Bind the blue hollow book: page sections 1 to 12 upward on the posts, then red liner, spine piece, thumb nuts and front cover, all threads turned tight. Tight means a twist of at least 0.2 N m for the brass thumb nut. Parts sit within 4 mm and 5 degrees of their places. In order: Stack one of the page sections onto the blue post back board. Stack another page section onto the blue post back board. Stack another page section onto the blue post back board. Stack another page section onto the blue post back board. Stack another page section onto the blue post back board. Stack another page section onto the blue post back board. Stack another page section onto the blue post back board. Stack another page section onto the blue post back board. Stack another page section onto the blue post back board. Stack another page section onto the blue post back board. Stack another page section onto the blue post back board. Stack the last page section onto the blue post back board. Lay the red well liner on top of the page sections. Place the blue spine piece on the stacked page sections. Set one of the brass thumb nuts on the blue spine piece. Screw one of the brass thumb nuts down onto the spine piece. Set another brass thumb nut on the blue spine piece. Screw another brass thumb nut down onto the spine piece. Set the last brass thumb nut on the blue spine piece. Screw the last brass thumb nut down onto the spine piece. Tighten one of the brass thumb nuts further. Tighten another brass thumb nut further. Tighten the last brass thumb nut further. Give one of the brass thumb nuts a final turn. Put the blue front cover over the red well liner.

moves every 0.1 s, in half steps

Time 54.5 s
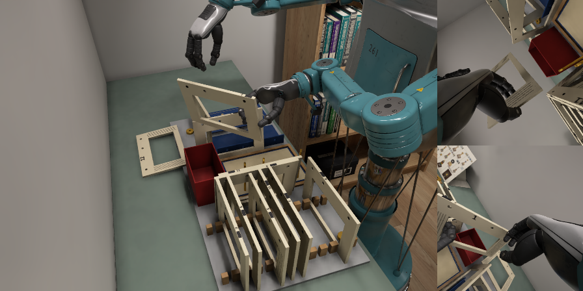C539 R492600456497600498420496440020t515529624i524564625m506564625e536586532 L521624424449527418585503448029t515475624i524432626m506431625e580600382

R478530600501522496500e510514576 L523506526529480486500
R478530600501522496500e515514574 L524506524529480488500
R478530600503522497500 L525506522529480488500
R480528594503522497500 L524504524530480490500e489496524
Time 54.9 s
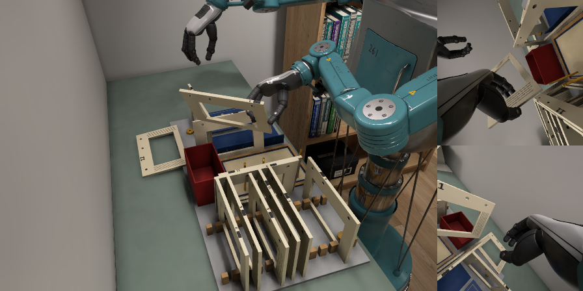C539 R488606477498600499411498454020t515529624i524564625m506564625e540589548 L527627430465549420592503462029t515475624i524432626m506431625e579605388

R483526583501520496500 L524506524530480490500t505482495e472438517
R487518563501514498500 L523506522530480492500e469418512
R491510537502508501500 L523506520531478493500e481438509
R498506514502504501500 L525506520533480493500e490466505
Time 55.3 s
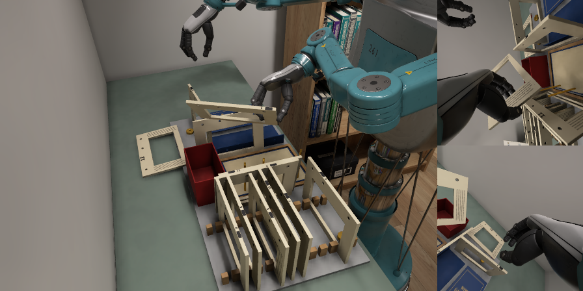C539 R485611491500600500407500464020t515529624i524564625m506564625e543591557 L533629435481568429597504477029t516475624i524432626m506431625e574593391

R499500502 L525506520533480495500e494482505
L525508520533480495500e498492499
L525506520532480497500e501502498
L525506520532480499500t502483495e502506499
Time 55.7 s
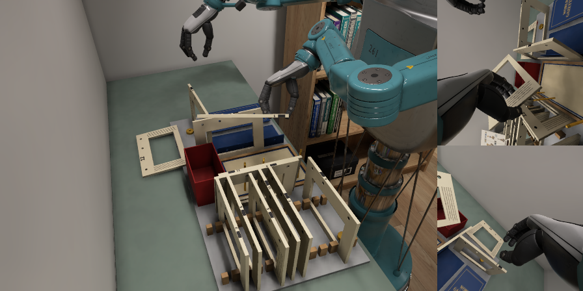C539 R485611491499600500406500465020t515529624i524564625m506564625e543591557 L539631440493583445600504492029t517475624i524432626m506431625e574590391

L526508518532480499500e504504495
L526508518531480501500e502500492
L526510518532480504500e503500490
L526508518532480504500e503500489
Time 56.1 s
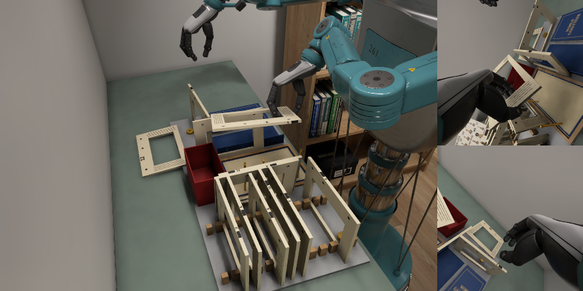C539 R485611491500600500407500465020t515529624i524564625m506564625e543591557 L545634445499594466600504508029t516475624i524432626m506431625e574591390

L528508519532480504500e503500489
L528510519530482505500e503500490
L526512518527484506500e503498490
L521518515523486507500e502496492
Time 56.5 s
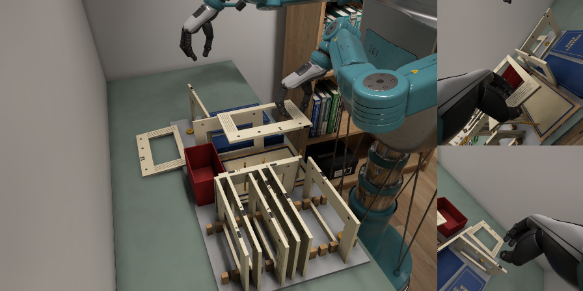C539 R485611491499600500407500464020t515529624i524564625m506564625e543591557 L550636449499599488597504522029t517475624i524432626m506431625e575591388

L514530508515490505500t501483496e501498496
L507544504508494502500e499498502
L501554502e499502504
L499554502e502516507
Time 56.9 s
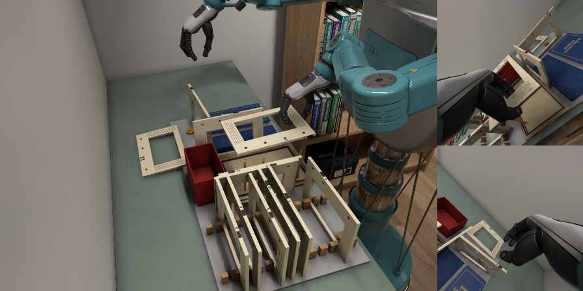C539 R485611491499600500407500465020t515529624i524564625m506564625e543591557 L552645451497600495596504528029t516475624i524432626m506432625e575591387

L500552500e504522501
L501540498
L500524500
L500510500
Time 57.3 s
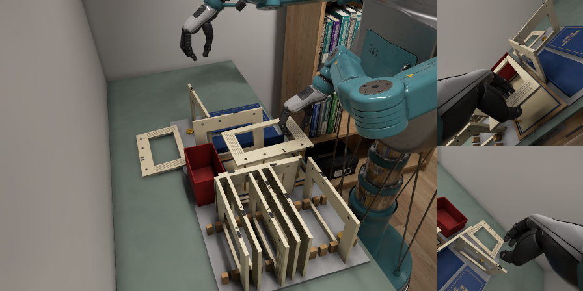C539 R485611491499600500407500465020t515529624i524564625m506564625e543591557 L552653451497600495596504527029t516475624i524432626m506432625e576595388

L502504501
hold
hold
Lt500483496i499510497m500508497
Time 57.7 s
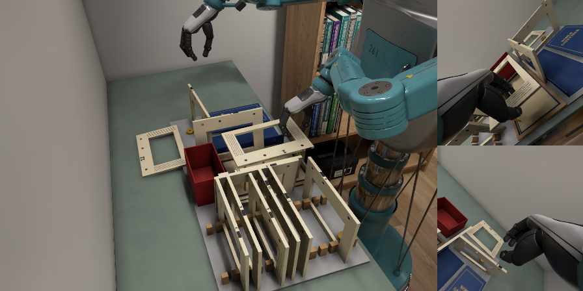C539 R485611491499600500407500465020t515529624i524564625m506564625e543591557 L552654451497600495596504527029t516475624i524432626m506432625e576595388

hold
hold
hold
L498500499499500502500
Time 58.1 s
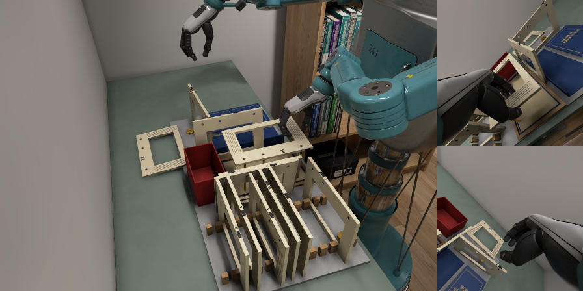C539 R485611491499600500407500465020t515529624i524564625m506564625e543591557 L552654451497600495596504527029t515476624i524432625m506431625e576595388

L498500499499500504500
L500498500499502504500
hold
L500500500498500501500
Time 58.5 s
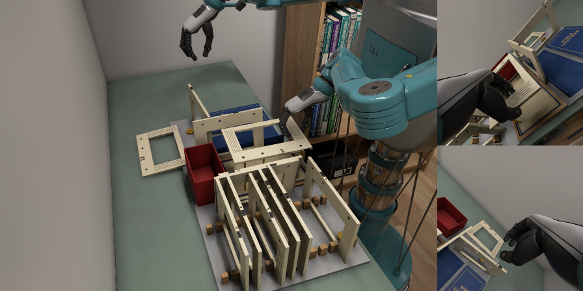C539 R485611491499600500407500465020t515529624i524564625m506564625e543591557 L552654451496600495596506527029t515476624i524432625m506431625e576595388

L500500500
L500500500499500502500
hold
hold
hold
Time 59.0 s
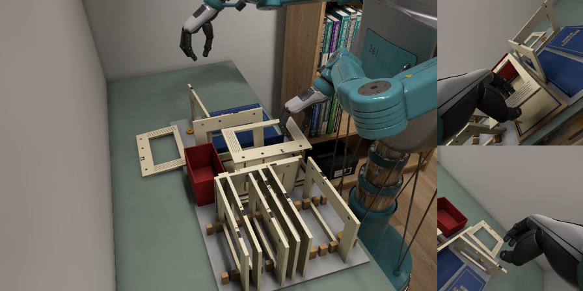C539 R485611491499600500407500465020t515529624i524564625m506564625e543591557 L552654451495600494596506527029t515476624i524432625m506431625e576595388

L499498502500498500500
hold
L499498502498496499500t503482495
L499500502496494499500
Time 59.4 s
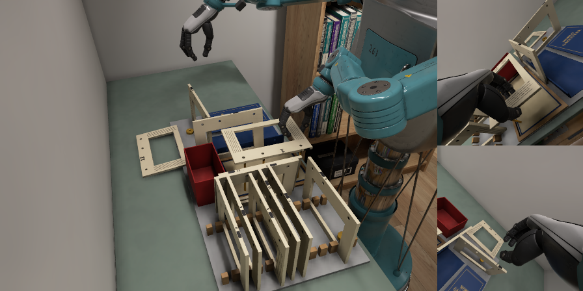C539 R485611491499600500407500465020t515529624i524564625m506564625e543591557 L552654451496600494596506528029t515476624i524432625m506431625e576595389

hold
hold
hold
hold
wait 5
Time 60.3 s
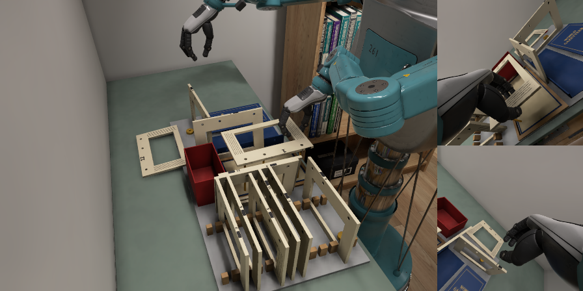C539 R485611491499600500407500465020t515529624i524564625m506564625e543591557 L552654451496600493595506530029t516475624i524432625m506431625e575596390

L501498498499502502500
L502500499499504502500
hold
L500500500
hold
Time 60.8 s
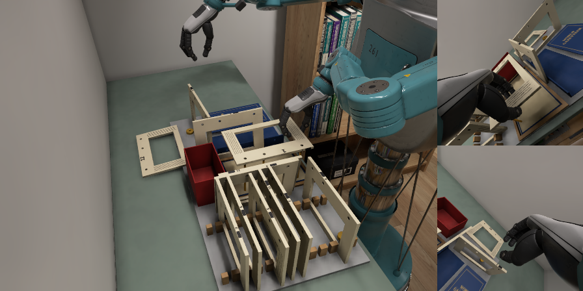C539 R485611491499600500407500465020t515529624i524564625m506564625e543591557 L552654451496600493596506528029t516475624i524432625m506431625e576596390

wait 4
Lt501483496
hold
L500498500498502499500
hold
L500500500
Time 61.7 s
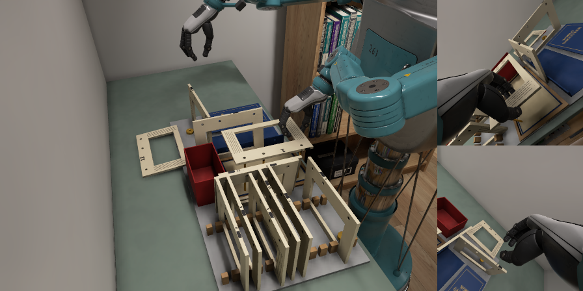C539 R485611491499600500407500465020t515529624i524564625m506564625e543591557 L552654451496600492596506527029t515475624i524432625m506431625e575595390

L500504500
L500510500
L500514500
L500516500
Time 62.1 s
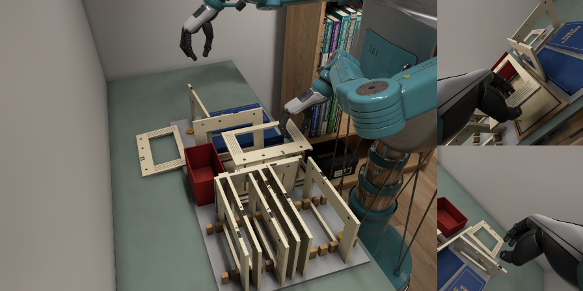C539 R485611491499600500407500465020t515529624i524564625m506564625e543591557 L552655451496600492596506527029t515475624i524432625m506431625e576596390

L500514500
L500510500
hold
hold
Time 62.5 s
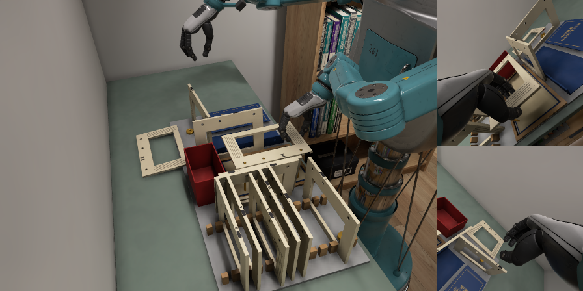C539 R485611491499600500407500465020t515529624i524564625m506564625e543591557 L552658451496600492596506527029t515475624i524432625m506432625e576598390

L500500500
hold
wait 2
L500508500
L500520500
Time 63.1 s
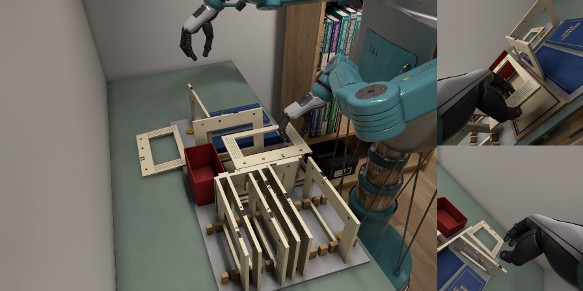C539 R485611491499600500407500465020t515529624i524564625m506564625e543591557 L552660451496600492596506527029t515475624i524432625m506431625e576598390

L500536500e502514507
L500548500e504518507
L500556500e508526509
L502558501e510530509
